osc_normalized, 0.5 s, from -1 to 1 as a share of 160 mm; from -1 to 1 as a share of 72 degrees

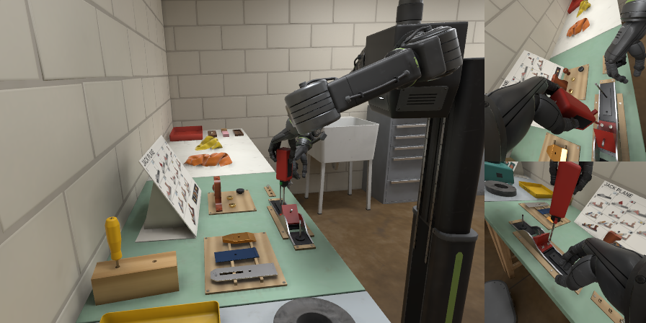R 326 -183 971, -18 29 -94, 85 53 0, 16, tips 12 26 104, 20 54 105, 6 53 105, -8 34 55, -18 33 50. L 392 -48 1073, 0 0 -100, -79 61 0, 36, tips 13 -15 104, 18 -63 105, 4 -63 105, -10 -59 102, -24 -58 92. Base. Camera 427 993 1357, 10 -96 -27, -100 -9 -3

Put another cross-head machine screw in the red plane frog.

[0.000, 0.000, 0.000, 0.000, 0.000, 0.000, 0.61, 0.000, 0.000, 0.000, 0.000, 0.000, 0.000, 0.000, 0.000, 0.000, 0.000, 0.000, 0.000, 0.000, 0.000, 0.000, 0.007, 0.012, -0.065, 0.000, 0.014, 0.000, 0.49, 0.000, 0.000, 0.000, 0.000, 0.000, 0.000, 0.000, 0.000, 0.000, 0.000, 0.000, 0.000, 0.000, 0.000, 0.000, 0.000, 0.000, 0.000]
